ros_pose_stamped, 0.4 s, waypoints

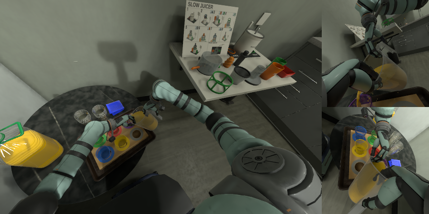R 505 -221 608, -31 -27 -91, 49 77 -39, 49, tips 12 9 105, 18 71 106, 3 71 106. L 516 -107 549, -22 -58 -78, -50 75 -42, 0, tips 13 -34 104, 17 -45 105, 4 -45 104. Base. Head -29 39. Camera 246 -42 1172, 42 -37 -83, -45 -88 16
right_pose: {position: {x: 0.5047, y: -0.2206, z: 0.6076}, orientation: {x: -0.285, y: -0.936, z: 0.178, w: 0.110}}
right_gripper: {position: 0.0492}
right_thumb: {thumb_x: 0.0121, thumb_y: 0.0092, thumb_z: 0.1049}
right_index: {index_x: 0.0175, index_y: 0.0714, index_z: 0.1056}
right_middle: {middle_x: 0.0031, middle_y: 0.0706, middle_z: 0.1059}
left_pose: {position: {x: 0.5160, y: -0.1070, z: 0.5489}, orientation: {x: 0.219, y: -0.918, z: 0.274, w: 0.184}}
left_gripper: {position: 0.0000}
left_thumb: {thumb_x: 0.0125, thumb_y: -0.0345, thumb_z: 0.1040}
left_index: {index_x: 0.0175, index_y: -0.0446, index_z: 0.1048}
left_middle: {middle_x: 0.0041, middle_y: -0.0453, middle_z: 0.1042}
base: {forward: 0.0000, left: 0.0000, turn_left: 0.000}
head: {pan: -0.498, tilt: 0.680}

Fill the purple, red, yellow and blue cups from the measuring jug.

right_pose: {position: {x: 0.5061, y: -0.2174, z: 0.6079}, orientation: {x: -0.289, y: -0.934, z: 0.177, w: 0.112}}
right_gripper: {position: 0.0344}
right_thumb: {thumb_x: 0.0167, thumb_y: 0.0424, thumb_z: 0.0966}
right_index: {index_x: 0.0173, index_y: 0.0625, index_z: 0.1059}
right_middle: {middle_x: 0.0035, middle_y: 0.0590, middle_z: 0.1033}
left_pose: {position: {x: 0.5156, y: -0.1079, z: 0.5430}, orientation: {x: 0.219, y: -0.915, z: 0.280, w: 0.190}}
left_thumb: {thumb_x: 0.0152, thumb_y: -0.0617, thumb_z: 0.0898}
left_index: {index_x: 0.0161, index_y: -0.0261, index_z: 0.0951}
left_middle: {middle_x: 0.0035, middle_y: -0.0379, middle_z: 0.1001}
base: {forward: 0.0001, left: 0.0001, turn_left: 0.000}
head: {pan: -0.495, tilt: 0.681}
